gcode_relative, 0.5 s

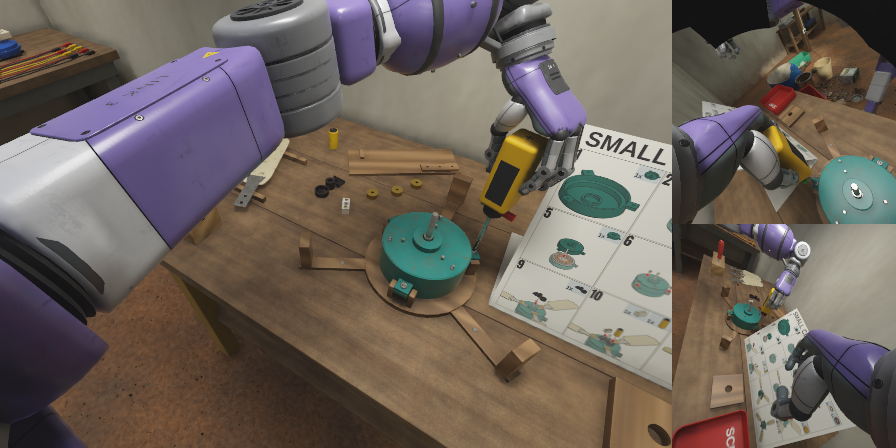R 462 -332 322, 0 0 -100, 61 79 0, 16, tips 17 25 106, 17 69 108, 6 44 74, -10 40 66. L 578 26 220, -6 1 -100, 36 93 -1, 36, tips 16 -19 125, 21 -71 126, 4 -70 125, -12 -66 122. Base. Head 32 47. Camera 160 42 492, 58 36 -73, 53 -85 0

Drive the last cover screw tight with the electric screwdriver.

T1 G91 G1 X0.0 Y0.0 Z0.0 A0.0 B0.0 C0.0 S16.1
T2 G91 G1 X-0.8 Y-0.8 Z4.8 A-0.2 B0.1 C-2.3 S21.2
